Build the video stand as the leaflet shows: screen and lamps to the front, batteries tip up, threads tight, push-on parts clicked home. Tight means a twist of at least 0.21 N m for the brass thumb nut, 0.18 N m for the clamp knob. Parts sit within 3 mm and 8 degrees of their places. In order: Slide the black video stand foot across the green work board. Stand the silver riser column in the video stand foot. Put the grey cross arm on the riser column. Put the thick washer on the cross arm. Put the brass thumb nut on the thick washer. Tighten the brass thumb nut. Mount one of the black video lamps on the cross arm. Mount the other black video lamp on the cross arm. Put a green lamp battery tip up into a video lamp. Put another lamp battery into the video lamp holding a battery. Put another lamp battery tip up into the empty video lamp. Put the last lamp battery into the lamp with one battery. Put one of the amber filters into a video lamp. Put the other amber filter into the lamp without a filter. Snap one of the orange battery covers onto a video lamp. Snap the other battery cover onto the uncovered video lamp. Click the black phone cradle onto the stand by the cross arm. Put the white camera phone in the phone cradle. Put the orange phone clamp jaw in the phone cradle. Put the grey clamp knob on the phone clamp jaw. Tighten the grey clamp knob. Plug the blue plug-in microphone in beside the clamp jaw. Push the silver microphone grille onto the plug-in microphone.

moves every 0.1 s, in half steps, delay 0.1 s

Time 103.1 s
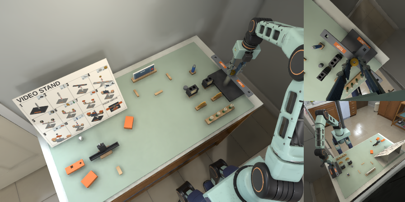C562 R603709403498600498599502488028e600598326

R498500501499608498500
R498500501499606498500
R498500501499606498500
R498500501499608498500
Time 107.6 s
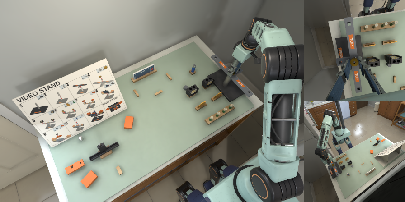C562 R603709403499600499416499446029e581601327

hold
R499498498500524500500
R499498498500544500500
R499498498500532500500
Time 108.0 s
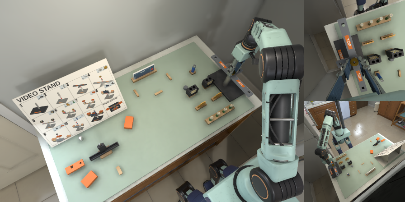C562 R603709403499600499411498455028e580601328

hold
hold
R499498498497502499511
hold
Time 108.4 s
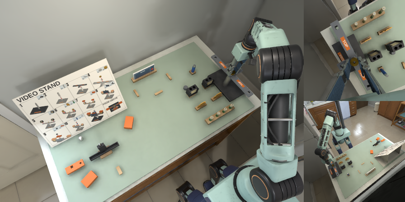C562 R603709403498600500406498467028e579602328

hold
hold
hold
hold
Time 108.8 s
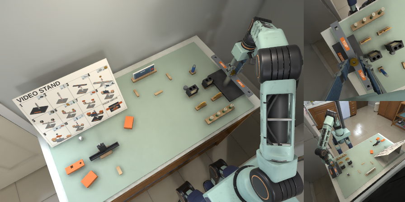C562 R603709403499600498405498468039e579602328

R500486500
R496470499500496500500
R477462494503476501500
R456466486503454501500
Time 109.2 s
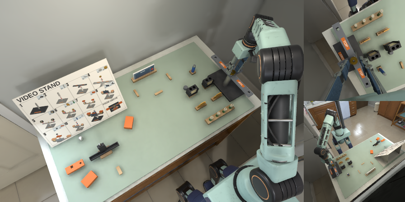C562 R602705402499600499407499464039e579601327

R437480480500436500500
R424498477500424500504
R420512479500418500500
R417518475500416500506
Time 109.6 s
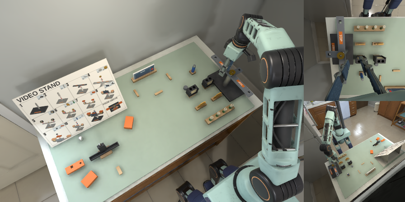C562 R587702398499600500436499423041e577595320

R417524475500416500500
R417528475500416500500
R420534477500418500500
R418540477500418500500
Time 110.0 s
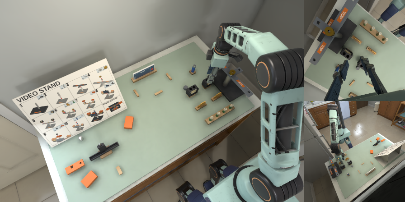C562 R567708392500600499504499400045e573594317

R426544479500426500500
R440542483501438502500
R463536488501460502500
R479530494500478500500
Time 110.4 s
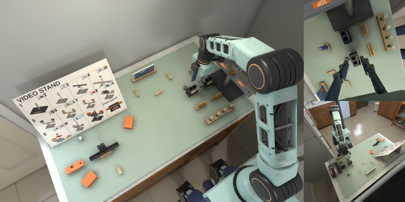C562 R554717388500600500546500411045e571596318

R491518497
hold
R500498500
R501498502501500502500
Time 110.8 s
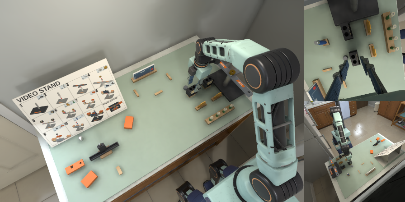C562 R553720388500600500552499414045e569598320

hold
hold
hold
R500512500
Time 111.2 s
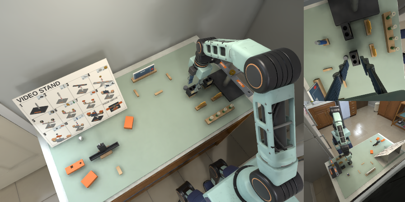C562 R552720388500600500552500414045e570597320

R501526502
R499532503
R498534501
R500530500
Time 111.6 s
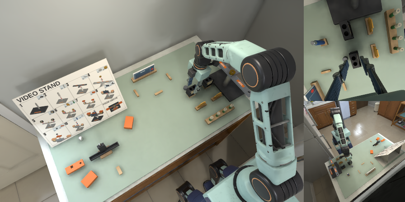C562 R552726388500600500552500414045e569600323

R502526499
R500516500
hold
hold
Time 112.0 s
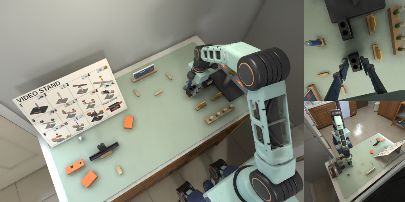C562 R552730388500600500552500414045e568602324

R500500500500500500460
R500500500500500500460
R500500500500500500460
R500500500500500500466
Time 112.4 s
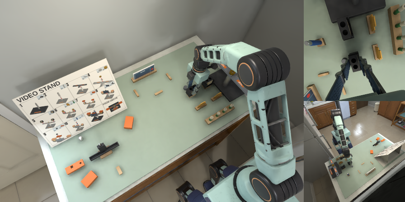C562 R552730388500600500552500414028e568602324

hold
hold
hold
hold
R500486500
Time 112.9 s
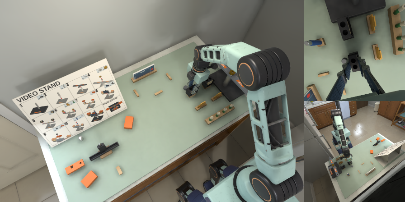C562 R552730388500600500552500414026e568602324

R502470499500498500500
R506454505500494500500
R512444513500484500500
R528438535498464501500
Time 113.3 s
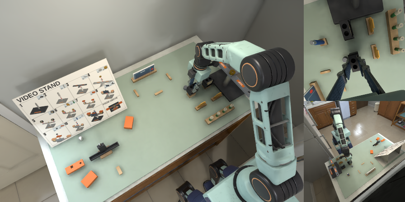C562 R553722389500600500555500416025e570598321

R542436556498442501500
R555440569498428501500
R558446574501420502500
R559450576501418502500
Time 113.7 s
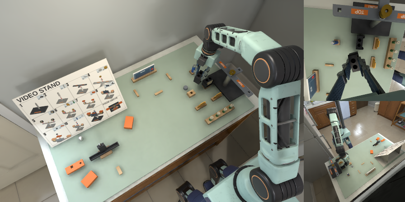C562 R561710400499600499582500443026e577599324

R562454577501416502500
R562460579503416501500
R562466577503418501500
R555478569503426501500
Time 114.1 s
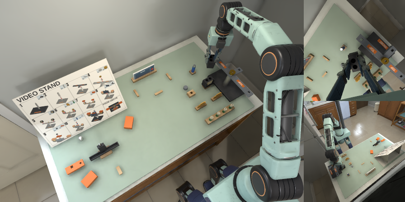C562 R575700417498600498600502504026e588607334

R546492561503436501500
R529508539502456499500
R514518519502478499500
R502512506
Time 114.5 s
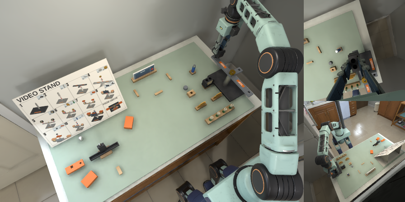C562 R585697429498600498587503548026e594620343

R501504502
R500500500500500500500
hold
hold
R501508502
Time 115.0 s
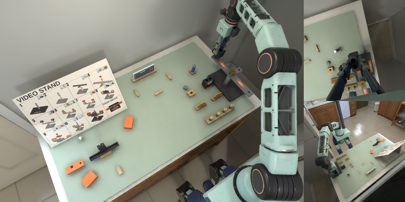C562 R585699430498600499586503551026e594621344

R501516502498500501500
R501518502
R498514501
R500508500
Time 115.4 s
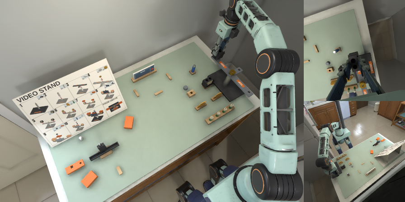C562 R586702430497600498586504551026e594623345

R500504500
hold
hold
R500508500
R500516500
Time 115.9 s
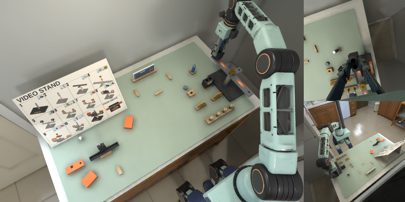C562 R585703430497600498586503551025e594623345

R500518500
R500514500
R500508500
R500506500500500500511
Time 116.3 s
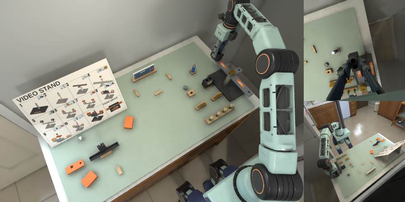C562 R585706430497600498586503551025e594623345

hold
hold
hold
hold
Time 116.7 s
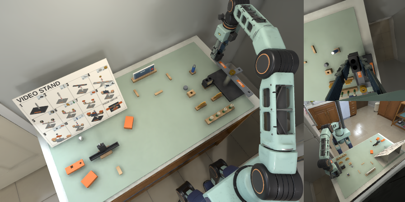C562 R585707430497600498586503551037e594623345

hold
R500484500
R499468498
R498452494500508500500
R495448489500520500500
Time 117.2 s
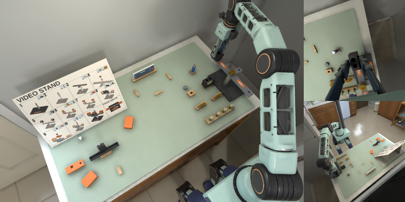C562 R585703430497600498586503551037e594622345

R490456474499544498500
R484474457497568497504e493444463
R482492449499582498500
R483508445499588498506
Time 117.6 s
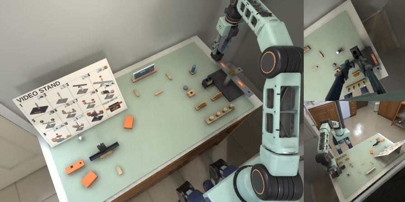C562 R583694425498600498598502522038e593613339

R482520443499588498500
R482532447499588498500
R482548447499588498500
R482562449499584498500
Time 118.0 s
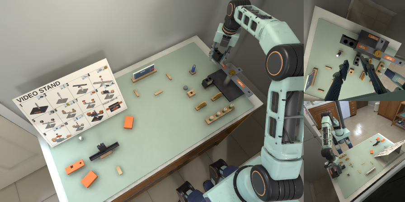C562 R579699412499600500590501456044e588602329

R484574457500568500500
R489576470500548500503
R495562485499526498500
R498542494500510500500
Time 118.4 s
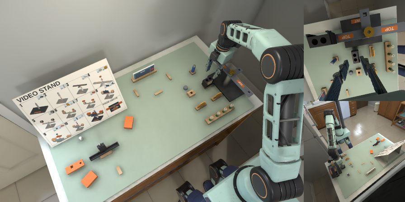C562 R576714403500600500556500417047e582600327

R500518500
R502504499500500500500
hold
R500500500
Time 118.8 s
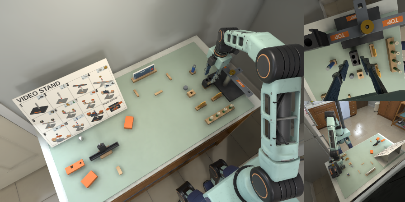C562 R576720402500600500552500414047e581602329

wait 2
R500514500
R498526501
R498534501
R500532500500498500500
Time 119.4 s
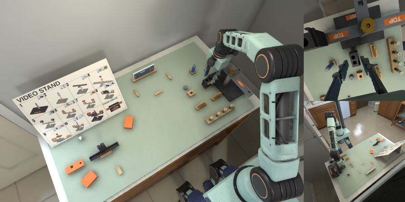C562 R576723402500600500552500414047e580604331

R502530499
R500526500500500500500
R500516500
hold
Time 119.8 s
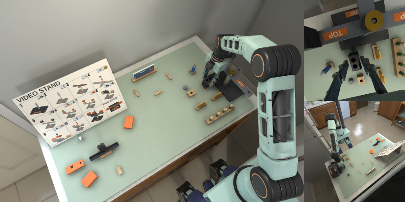C562 R576729402500600499552500415047e580607333

hold
R500500500500500500460
R500500500500500500460
R500500500500500500460
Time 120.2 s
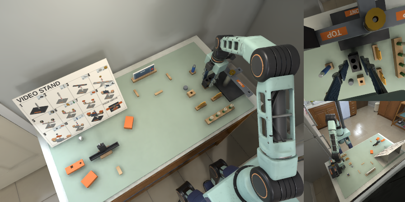C562 R576730402500600499552499415046e580607333

R500500500500500500460
R500500500500500500470
hold
hold
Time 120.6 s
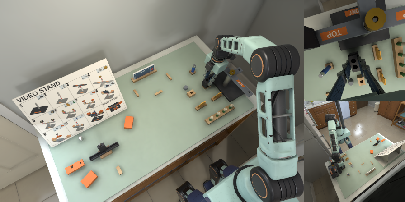C562 R576730402500600499552499415026e580607333

hold
R500486500
R500470500
R504454492500494500500
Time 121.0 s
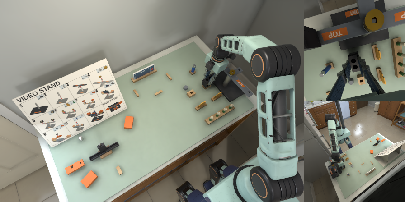C562 R576727402500600499552500415026e580605332

R509444482500484500500
R526440461498464501500
R540438440498444501500
R554440431499428503500
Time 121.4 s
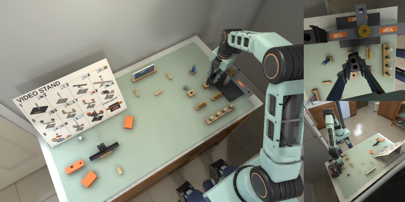C562 R581714394500600500573500431026e586595322

R564442430499420503500
R575446437498416501500
R581450444498414501500
R587458456498416501500
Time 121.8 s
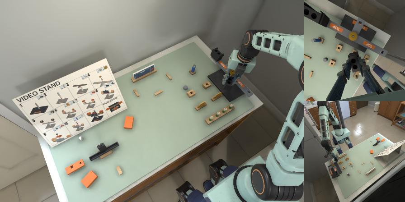C562 R597702380498600500599502488025e596585306

R592466467498418501500
R587478477498426501500
R576490487498438501500
R551506495500458500500
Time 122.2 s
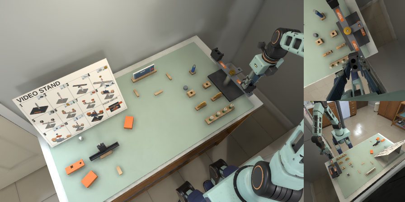C562 R615697375497600499591503542026e604583301

R528518496500478500500
R508514498
hold
hold
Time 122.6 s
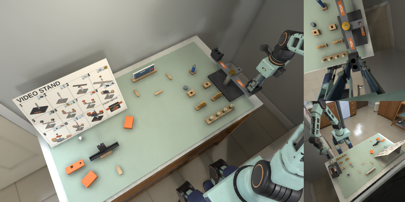C562 R619699374497600498586503551026e605583302

hold
hold
R501506502500498500500
R501514502
R501518502
